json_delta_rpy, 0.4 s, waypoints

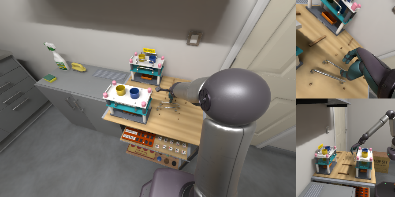R 558 177 925, 3 0 -100, 99 12 3, 29, tips 15 25 124, 24 69 126, 6 69 125, -10 40 66, -22 39 60. Base. Camera 18 177 1517, 64 19 -75, 28 -96 0

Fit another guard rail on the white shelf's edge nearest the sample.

{"arm": {"position": {"x": 0.4, "y": -0.3, "z": -15.9}, "rotation": {"roll": -0.1, "pitch": -0.2, "yaw": -0.2}, "grip": 0.31, "thumb": {"thumb_x": -0.2, "thumb_y": -0.3, "thumb_z": 0.0}, "index": {"index_x": 0.1, "index_y": 0.2, "index_z": 0.0}, "middle": {"middle_x": 0.0, "middle_y": 0.2, "middle_z": 0.1}, "ring": {"ring_x": 0.0, "ring_y": 0.0, "ring_z": 0.1}, "little": {"little_x": 1.0, "little_y": -0.6, "little_z": -0.8}}}
